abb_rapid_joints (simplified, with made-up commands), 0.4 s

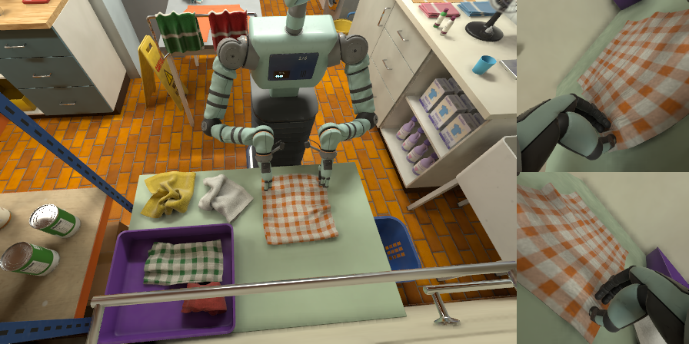R joints 32 27 -33 117 47 -113 85, 477 -124 852, 3 0 -100, 100 1 3, 14, tips 14 30 102, 18 54 104, 3 58 104. L joints 37 27 -38 115 48 -113 90, 478 101 852, 2 1 -100, -100 1 -2, 12, tips 14 -30 102, 18 -53 104, 4 -57 104. Torso joints 241. Base. Camera 920 -202 1716, -50 5 -86, 7 100 1
T_ROB_R: MoveAbsJ [32.5,27.4,-33.3,116.8,46.8,-112.5,84.6], v10, fine, tool0;
T_ROB_R: g_MoveTo 13.9;
T_ROB_R: Set_thumb [13.7,29.7,102.1];
T_ROB_R: Set_index [17.7,54.4,104.1];
T_ROB_R: Set_middle [3.4,58.0,104.2];
T_ROB_L: MoveAbsJ [36.7,27.4,-38.3,114.8,48.1,-113.4,89.8], v10, fine, tool0;
T_ROB_L: g_MoveTo 12.3;
T_ROB_L: Set_thumb [13.6,-30.4,102.1];
T_ROB_L: Set_index [17.7,-53.5,104.1];
T_ROB_L: Set_middle [3.8,-57.1,104.1];
Set_torso [241.0];
Set_base [0.0,0.0,0.0];

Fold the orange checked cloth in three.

T_ROB_R: MoveAbsJ [32.9,27.5,-33.3,116.0,46.3,-111.2,84.0], v20, fine, tool0;
T_ROB_R: g_MoveTo 23.9;
T_ROB_R: Set_thumb [12.1,21.5,104.2];
T_ROB_R: Set_index [17.9,57.5,105.5];
T_ROB_R: Set_middle [3.4,57.6,105.3];
T_ROB_L: MoveAbsJ [37.0,27.2,-38.4,113.8,47.2,-112.7,89.7], v20, fine, tool0;
T_ROB_L: g_MoveTo 26.0;
T_ROB_L: Set_thumb [13.0,-18.7,104.2];
T_ROB_L: Set_index [17.7,-59.2,105.3];
T_ROB_L: Set_middle [3.7,-58.2,105.1];
Set_base [-0.1,0.0,0.0];
